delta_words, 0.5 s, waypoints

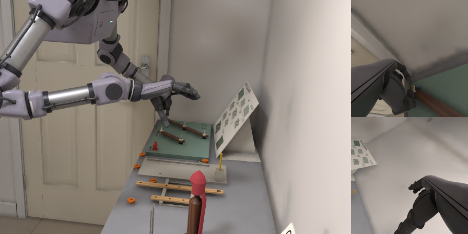R 34 344 1115, 71 71 0, 65 -64 41, 96, tips 15 -12 123, 26 105 124, 5 106 125, -16 106 122, -40 102 103. L -10 633 1956, 4 100 2, 15 1 -99, 6, tips 16 -31 109, 22 -59 110, 5 -44 64, -12 -42 57, -28 -40 52. Base. Camera 690, 2 31 95, 100 -6 0

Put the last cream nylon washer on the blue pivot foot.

R right 0i500500500m500500500r500500500 L left 1 down 8 away 2 tipaway 0 close 6t501496497i500505497m500500500r500500500l500501501 B500500500
